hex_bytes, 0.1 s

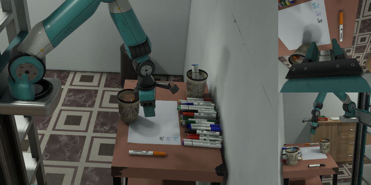R 58 794 1065, 15 99 -1, -6 0 -100, 42. Camera 949, 1 56 83, 100 -2 0

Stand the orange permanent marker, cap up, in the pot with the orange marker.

8798B28948047A47F98DF
